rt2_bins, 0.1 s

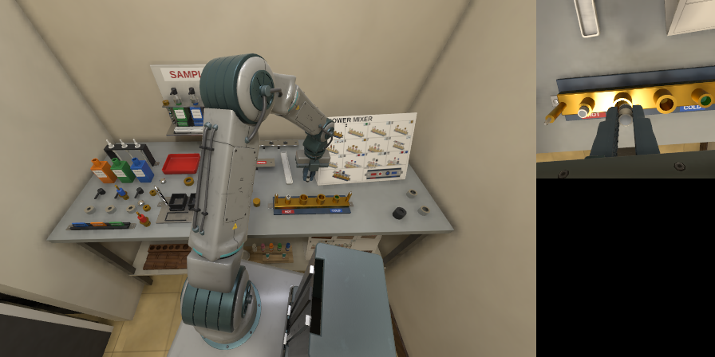R -95 -471 149, 1 0 -100, -97 -24 -1, 14. Base. Head -77 49. Camera -60 73 737, 14 -64 -75, -98 -22 0

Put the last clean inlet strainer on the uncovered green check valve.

0 108 128 122 128 128 128 255 128 128 128 128 128
